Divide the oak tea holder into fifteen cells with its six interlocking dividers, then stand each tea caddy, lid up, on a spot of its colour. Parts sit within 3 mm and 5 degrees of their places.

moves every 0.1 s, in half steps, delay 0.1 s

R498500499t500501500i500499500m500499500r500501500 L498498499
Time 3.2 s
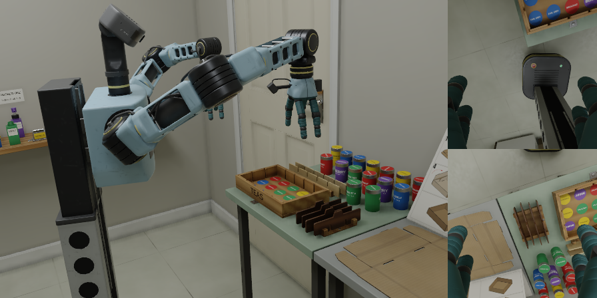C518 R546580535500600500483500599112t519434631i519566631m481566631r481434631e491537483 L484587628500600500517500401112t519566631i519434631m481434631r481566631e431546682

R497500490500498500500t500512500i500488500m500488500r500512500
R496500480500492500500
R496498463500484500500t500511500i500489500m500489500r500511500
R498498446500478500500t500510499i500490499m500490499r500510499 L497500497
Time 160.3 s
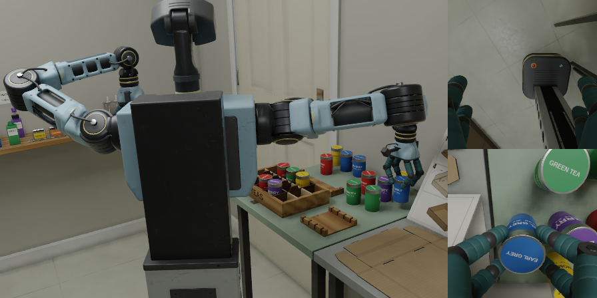C518 R629638568500600501453499588026t519479631i519521631m481522631r481478631e598561500 L422587593500600500600500495112t519566631i519434631m481434631r481566631e358545553

R408410534500456500500t499503499m500494498r500507498
R387430543500456500500i500495498m500495498r500506498
R378446546499456502500
R371460548499456502500t500504499i500494498m500493498r500507498e512518532
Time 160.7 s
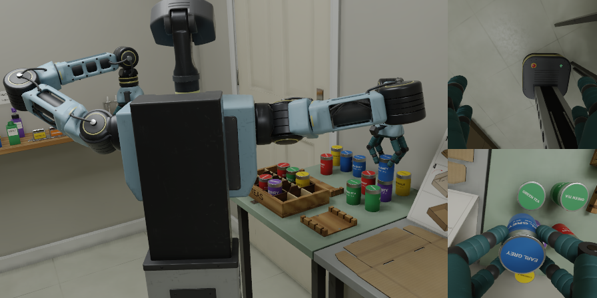C518 R615620573501600501432500574027t519478631i519522631m481522631r481478631e597559498 L422587593500600500600500495112t519566631i519434631m481434631r481566631e358545553

R367470547499456502500t500506498i500490497m500490497r500510497e516528546
R367478549499454502500t500507498i500488497m500488496r500512496
R367482549499454502500m500487496
R366488551499456502500r500513496
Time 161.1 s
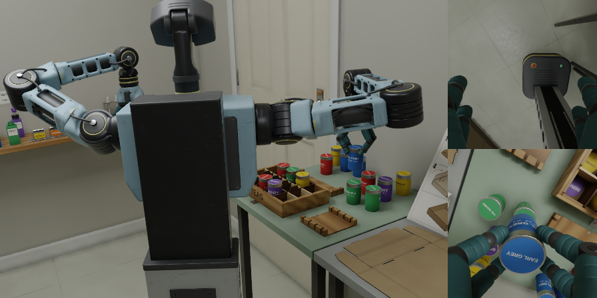C518 R593614581501600500416500554026t519479630i519521630m481522630r481478630e599562505 L422587593500600500600500495112t519566631i519434631m481434631r481566631e358546553

R364492550499456502500
R364496550501456503500r500512496
R365498548501456503500m500488497
R367498549502456501500
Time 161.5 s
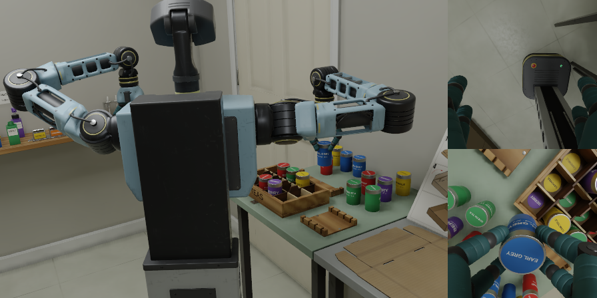C518 R570612591500600500404500530026t519479630i519521630m481522630r481478630e601570522 L422587593500600500600500495112t519566631i519434631m481434631r481566631e358546553

R367498549500456500500
R367498549500456500500i501490497m501489497r501511497e447540634
R367498549499456502500t499506499e440516625
R367498549501456503500i501490497m501490497r501510497e432490616
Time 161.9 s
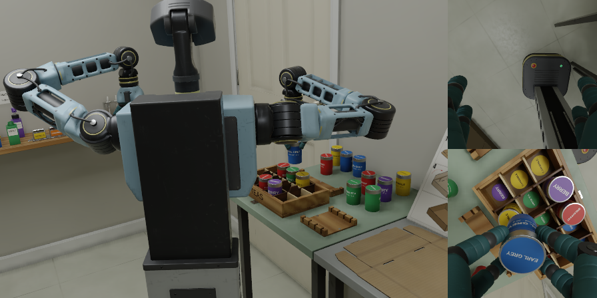C518 R547612599501600500400501504026t519479630i519521630m481522631r481478630e595580545 L422587593500600500600500495112t519566631i519434631m481434631r481566631e358546553

R371504548501456503500m501490497r501510497e433474602
R388532542502458501500t500505498i501491497m501491497r501509497e438486580
R413564531502458501500t500504499i501493498m501492498r501508498e449508556
R449586518502458501500i501493498m501493498r501508498
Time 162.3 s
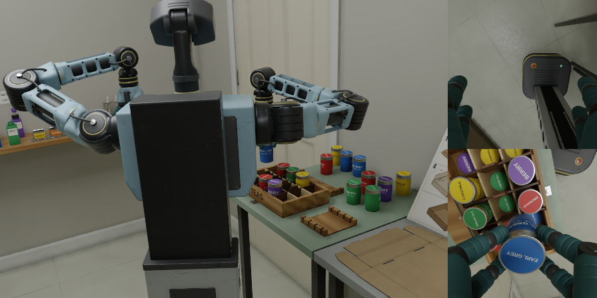C518 R528612607500600499402500481026t519479631i519521630m481522631r481478630e584578564 L421587593500600500600500495112t519566631i519434631m481434631r481566631e358546553

R478588507501458503500i501492498m501492498r501509498
R496562501501470503500t500505499i501492498m501491498r501509498
Ri501492498m501491498
R503508499i501492498m501492498r501509498
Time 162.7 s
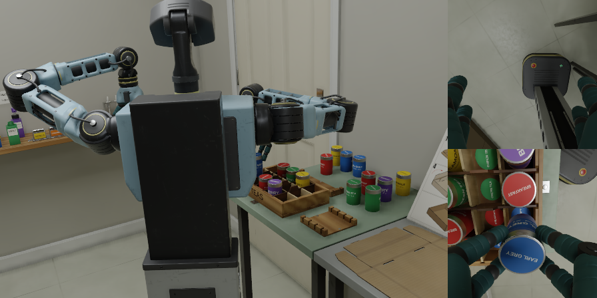C518 R518627611501600499411500455027t519478631i519521631m481522631r481478631e580582567 L421587593500600500600500495112t519566631i519434631m481434631r481566631e358546553

hold
Rt499504499i501494498m501493498r501507498
Rt499503499i501494498m501494498r501507498
Ri501495499m501495498r501506498
R501500496i501495499m501494498r501506498
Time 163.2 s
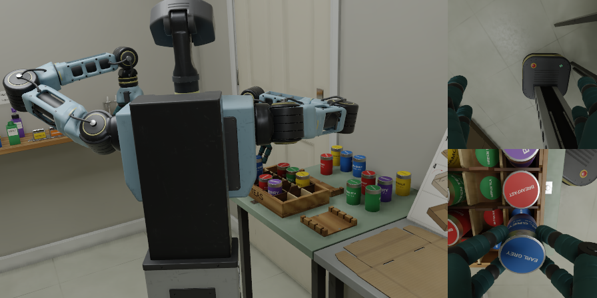C518 R519628611500600500412500453027t519478631i519522631m481522631r481478631e580583567 L421587593500600500600500495112t519566631i519434631m481434631r481566631e358546553

R503500497t500504499i501494498m501493498r501508498
Rt500505499i501491498m501490498r501509498
Rt500506498i501490497m501490497r501510497
Ri501491497m501490497r501510497
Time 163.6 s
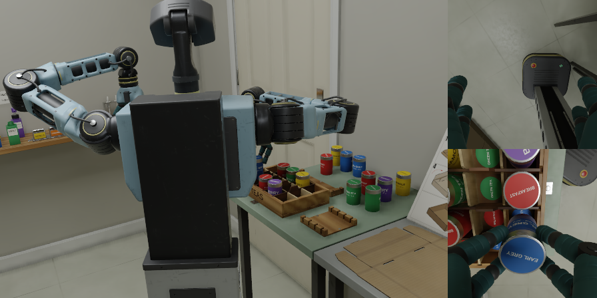C518 R519629611500600500411500453027t519478631i519522631m481522631r481478631e580583567 L421587593500600500600500495112t519566631i519434631m481434631r481566631e358546553

Rt499505498i501492497m501491497r501509497
Rt499504499i501492498m501491498r501509498
R501510498t499505499i501491498m501491497r501510497
R501532496502500501500t500507498i501489497m501488496r501512496
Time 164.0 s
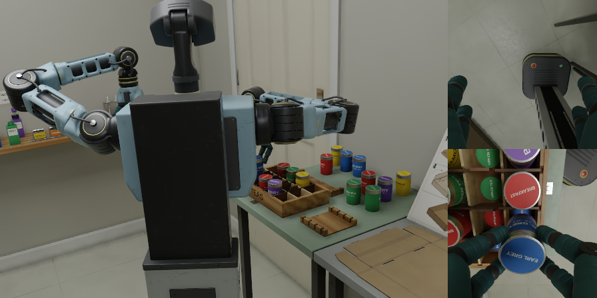C518 R519629611500600500411500454026t519478630i519521630m481522631r481478631e580583567 L421587593500600500600500495112t519566631i519434631m481434631r481566631e358546553

R501552496i501489497m501488496r501513496
R501562496i501489496m501488496r501512496
R501556498i501489497m501489497r501512497
R501540498i501490497m501489497r501511497
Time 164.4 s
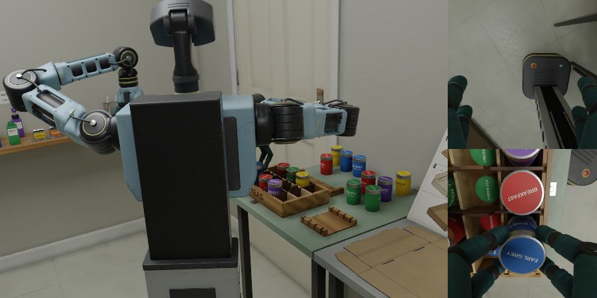C518 R519636611500600500412500453026t519479630i519521630m481522630r481478630e581586566 L421587593500600500600500495112t519566631i519434631m481434631r481566631e358546553

R501524498t500503500i501495499m501494499r501506499
R501512498t499500500i500501500m500500499r500500499
R501502498t500498500i500502500m500502500r500498500
R501494498t500496500i500504500m500504500r500496500
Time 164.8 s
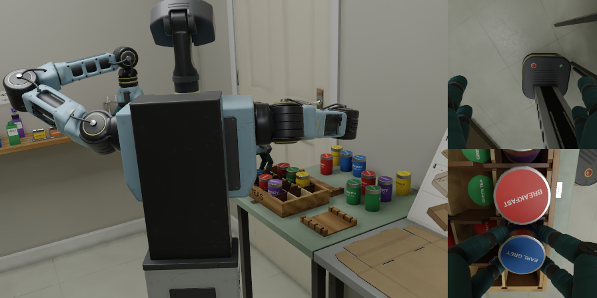C518 R519642611500600500412500453027t519478631i519522631m481522631r481477631e581588565 L421587593500600500600500495112t519566631i519434631m481434631r481566631e358546553

R501488498t500493500i500507500m500506500r500494500
R501478498t500493500i500508500m500507500r500493500
R501476498i500505500m500504500r500496500
Rt500498500i500502500
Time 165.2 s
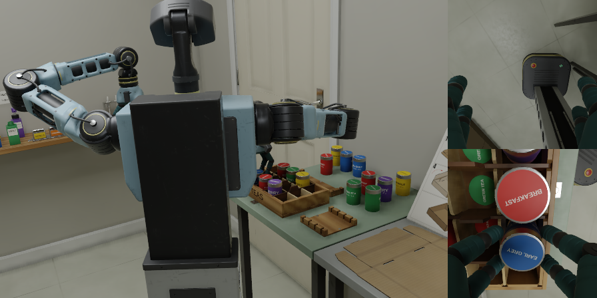C518 R519640611500600501411500453040t519472631i519528631m481528631r481472631e581587565 L421587593500600500600500495112t519566631i519434631m481434631r481566631e358546553

hold
hold
hold
R508476496
R520454496
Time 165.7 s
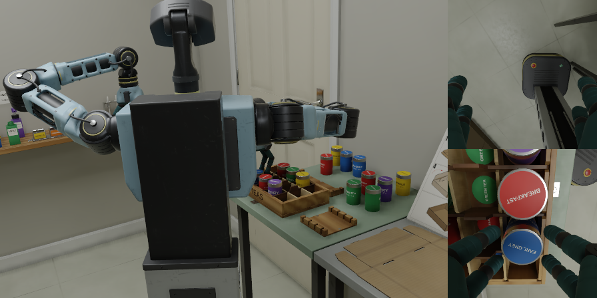C518 R519638611500600501411500453044t519470631i519530631m481530631r481470631e581587565 L421587593500600500600500495112t519566631i519434631m481434631r481566631e358546553

R558452493
R597470489
R627488487
R639496485
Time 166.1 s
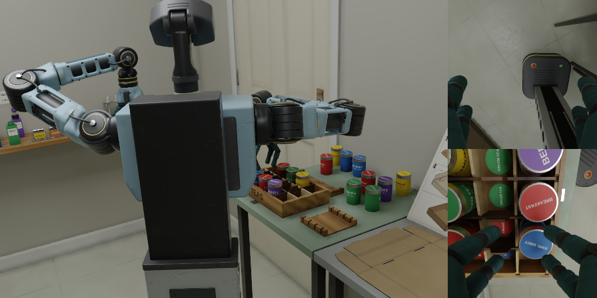C518 R527632610500600501411500454044t519470631i519530631m481530631r481470631e586583561 L421587593500600500600500495112t519566631i519434631m481434631r481566631e358546553

R641500485
R639500485
R638500487
R638498487
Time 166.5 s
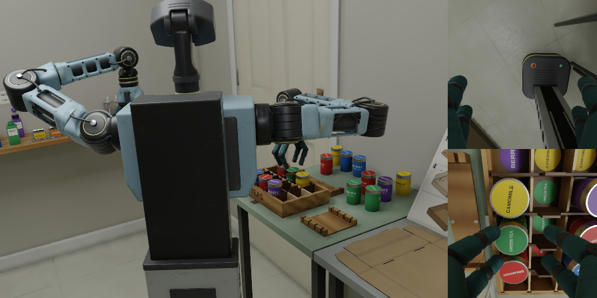C518 R551631608499600501412500453044t519470631i519530631m481530631r481470631e596580545 L422587593500600500600500495112t519566631i519434631m481434631r481566631e358546553

R638500487
R638498487501502498500
R636500486
R636500486
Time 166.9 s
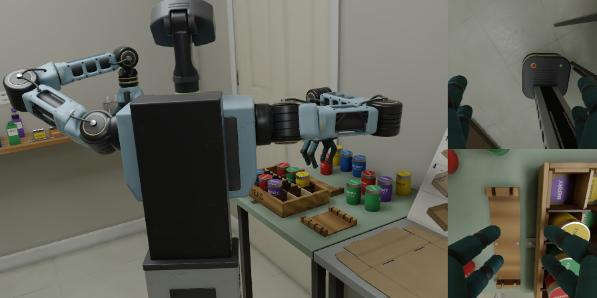C518 R575631606499600501411500454044t519470631i519530631m481530631r481470631e600576533 L422587593500600500600500495112t519566631i519434631m481434631r481566631e358546553

R638502487
R638502487
R636504486
R636504486
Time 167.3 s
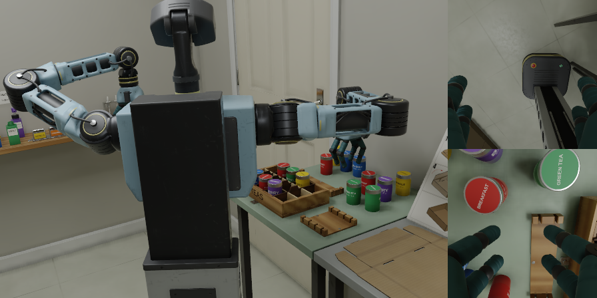C518 R599632604499600501411500454044t519470631i519530631m481530631r481470631e601574527 L422587593500600500600500495112t519566631i519434631m481434631r481566631e358546553

R636506486501500498500
R634508487
R618512488
R594514491501500498500e494508534
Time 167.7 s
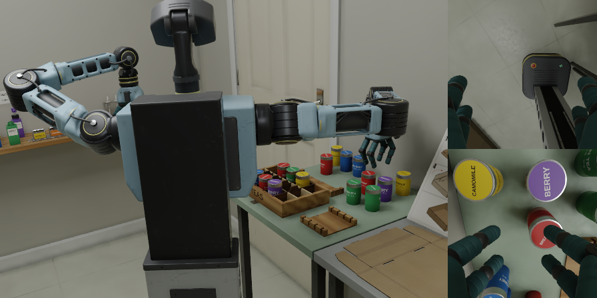C518 R623633601499600501411499454044t519470631i519530631m481530631r481470631e601575528 L422587593500600500600500495112t519566631i519434631m481434631r481566631e358546553

R557512494e495502526
hold
R504500499
hold
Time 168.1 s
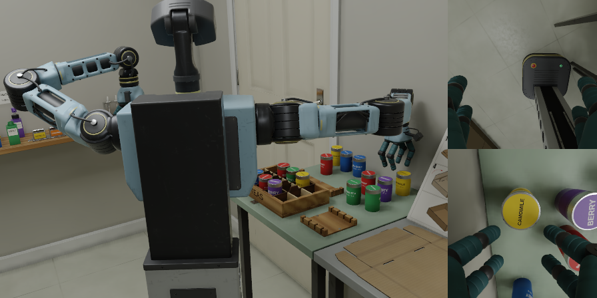C518 R636635600499600501411499454044t519470631i519530631m481530631r481470631e600576533 L422587593500600500600500495112t519566631i519434631m481434631r481566631e358546553

hold
hold
hold
R496498501
hold
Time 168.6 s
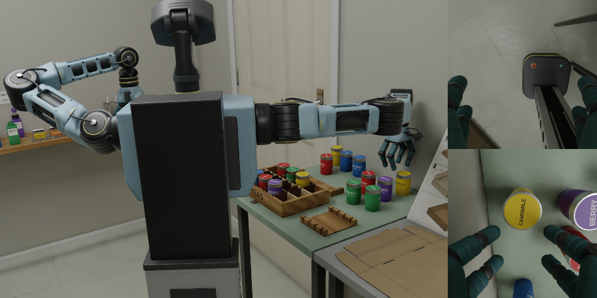C518 R636635600500600501411500454044t519470631i519530631m481530631r481470631e600575533 L422587593500600500600500495112t519566631i519434631m481434631r481566631e358546553

R496496501
hold
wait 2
B501501500
B507504500
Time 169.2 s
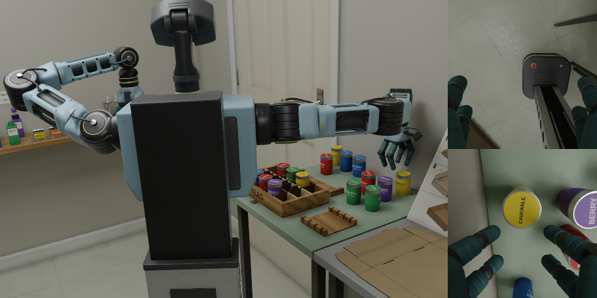C518 R636635601500600501411500454044t519470631i519530631m481530631r481470631e600575533 L422587593500600500600500495112t519566631i519434631m481434631r481566631e358546553

B519510500
B532518500
B543524501
B550528501
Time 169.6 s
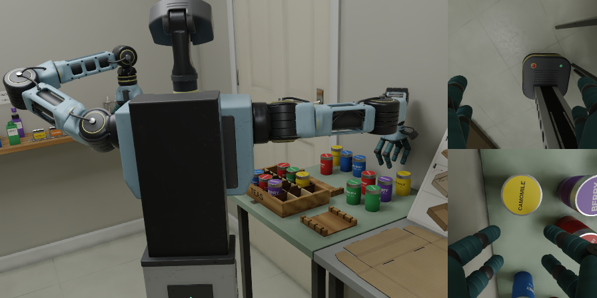C518 R633635606499600501411500454044t519470631i519530631m481530631r481470631e596576540 L419587598500600500600500495112t519566631i519434631m481434631r481566631e354546559

B552529501
B550528500
B544524500
B534519500
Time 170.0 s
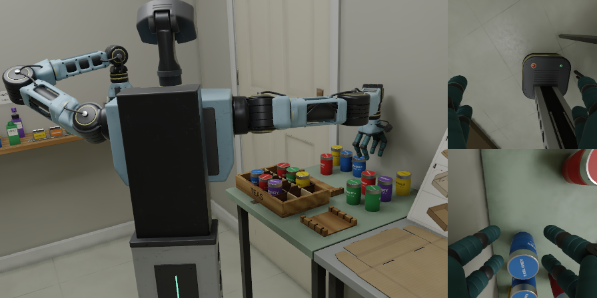C518 R621635630500600501411500454044t519470631i519530631m481530631r481470631e586576561 L407588622500600499600500496112t519566631i519434631m481434631r481566631e344546580

B521512501
hold
hold
R503500492
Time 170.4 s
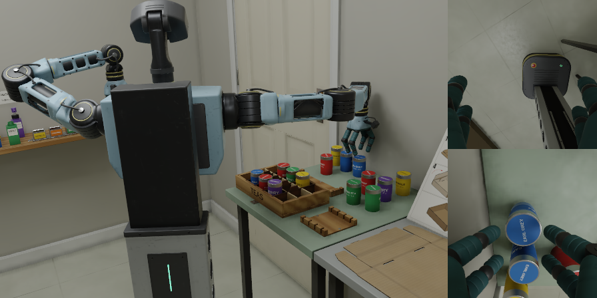C518 R616635640500600500411500454044t519470631i519530631m481530631r481470631e581575571 L401588632500600499600500496112t519566631i519434631m481434631r481566631e338546590

hold
hold
hold
hold
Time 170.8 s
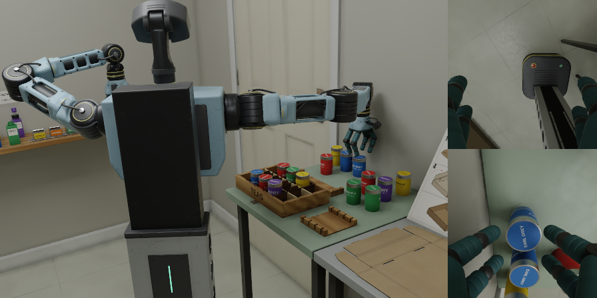C518 R617635639500600501411500454044t519470631i519530631m481530631r481470631e581576571 L403587630500600500600500496112t519566631i519434631m481434631r481566631e339546590

hold
hold
hold
hold
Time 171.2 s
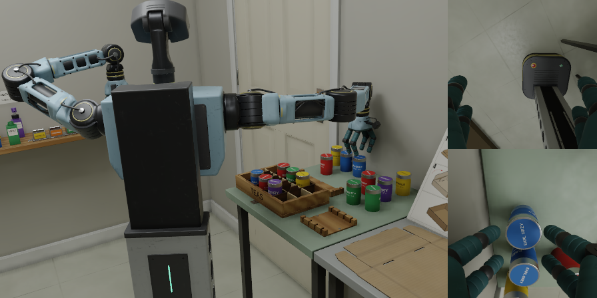C518 R617635639500600501411500454044t519470631i519530631m481530631r481470631e581575571 L402587631500600500600500496112t519566631i519434631m481434631r481566631e339546590

hold
R498518493
R500536489498500499500
R500546489
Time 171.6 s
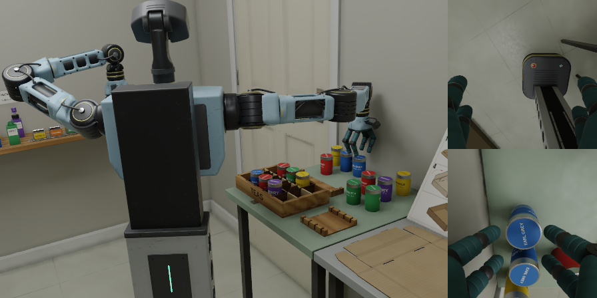C518 R617636639500600501411500454044t519470631i519530631m481530631r481470631e581576571 L402587631500600500600500496112t519566631i519434631m481434631r481566631e339546590

R500538494t500504500i500495500m500496500r500504500
R499526497
R499512497t500504500r500504500
R499504497t500504500i500496500m500496500r500504500
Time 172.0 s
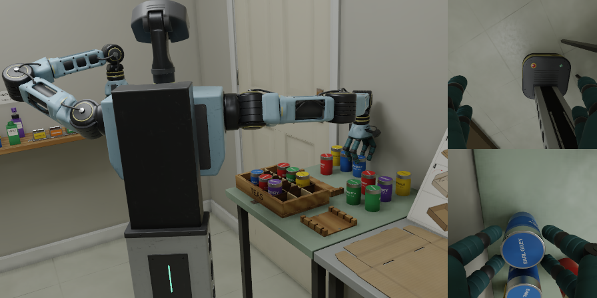C518 R617643638500600500411500454038t519472631i519527631m481527631r481473631e580577572 L402587631500600500600500496112t519566631i519434631m481434631r481566631e339546590

Rt500504500i500496500m500496500r500504500
Rt500499500i500499500m500500501r500501500
Rt500505499i500490498m500491498r500510498
Rt500514496i500478492m500478492r500522492
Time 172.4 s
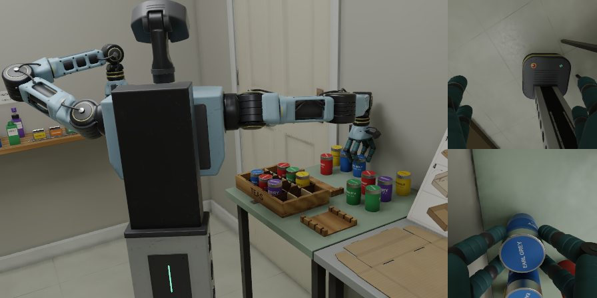C518 R617644638500600500411500454032t519476631i519524631m481524631r481476631e580577572 L402587631500600500600500496112t519566631i519434631m481434631r481566631e339546590

R496494499t500522492i500467485m500468485r500532485
R492472497t500518493i500471487m500472488r500529487
R484444497t499514495i500476490m500477491r500524490
R460418493t499512496i500479492m500480492r500521492
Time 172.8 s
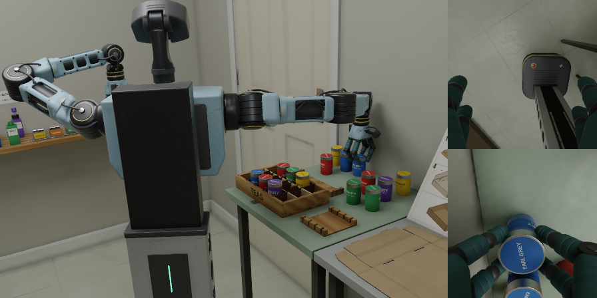C518 R617643638500600500411500454025t520479630i519520630m481520630r481479630e581577571 L402587631500600500600500496112t519566631i519434631m481434631r481566631e339546590

R434406490t499510497i500482493m500482493r500519493
R408412485t499509497i500483494m500484494r500517494
R390424481t499508498i500485495m500485495r500516495
R378442479m500486495r500515495
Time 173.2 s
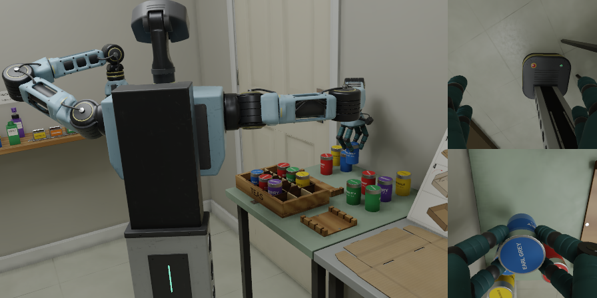C518 R608629637501600500411501454025t519479630i519520630m481521630r481479630e582573564 L402587631500600500600500496112t519566631i519434631m481434631r481566631e339546590

R372452479t499508498i500486495
R367464479m500487496
R366472479t499508498r500515495
R364482478i500487495
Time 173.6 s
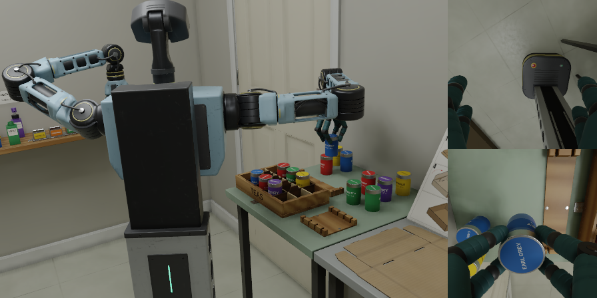C518 R586620634501600501411501454026t519478630i519520630m481521630r481478630e582570557 L402587631500600500600500496112t519566631i519434631m481434631r481566631e339546590

R363488480
R363494480497500503500
R364500478
R362506477
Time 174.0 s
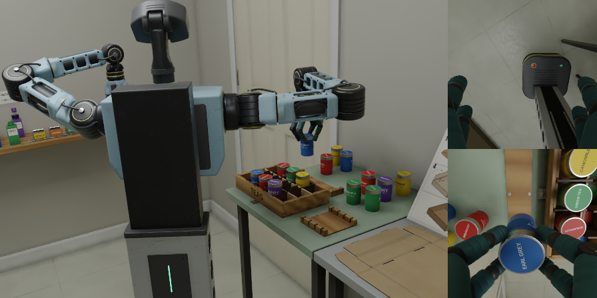C518 R563617631501600500411501454026t519478630i519521630m481521630r481478630e582569557 L402587631500600500600500496112t519566631i519434631m481434631r481566631e339546590

R364508478
R363512480
R364518478e491520573
R364526478
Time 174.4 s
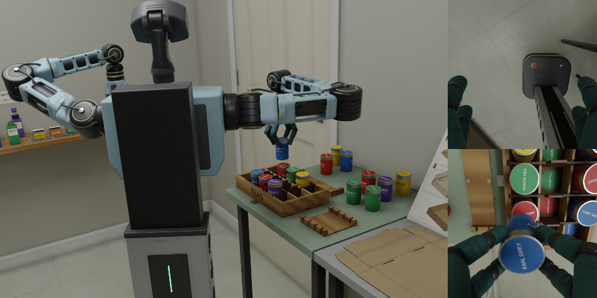C518 R540619627501600500411500454026t519478630i519521630m481521630r481478630e582572564 L402587631500600500600500496112t519566631i519434631m481434631r481566631e339546590

R370532478
R391540483
R416544486
R450534491499500502500
